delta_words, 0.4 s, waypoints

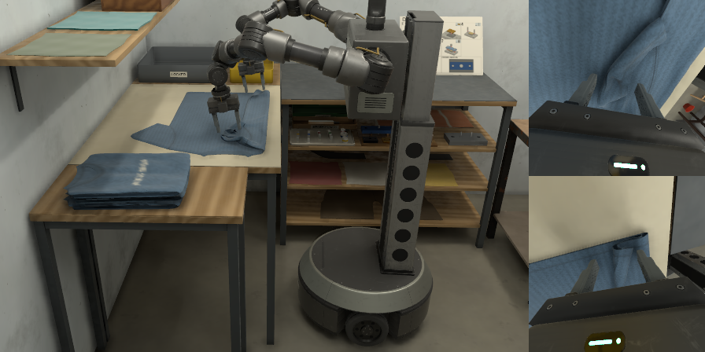R -42 767 2397, 17 99 0, 99 -17 -3, 68. L -132 766 1915, 17 99 0, 98 -17 -2, 68. Base. Camera 803, 0 45 89, 100 0 0

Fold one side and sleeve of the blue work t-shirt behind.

R left 1 up 4 near 1 tipleft 17 open 2 L right 11 up 3 away 8 tipaway 1 tipleft 18 open 2
